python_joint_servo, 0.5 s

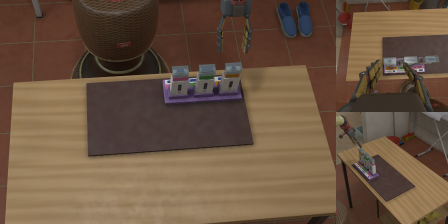R joints -38 -1 30 84 -22 51 56, 574 317 1079, 41 -5 -91, -12 -99 0, 71. Torso joints 132. Camera 1551 -171 2442, -49 14 -86, 21 98 4
arm.servo_j([-0.655, -0.015, 0.529, 1.465, -0.383, 0.886, 0.974])
arm.gripper.move(0.071)
torso.move(0.132)

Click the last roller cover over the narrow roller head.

arm.servo_j([-0.660, -0.075, 0.477, 1.469, -0.354, 0.993, 0.931])
arm.gripper.move(0.129)
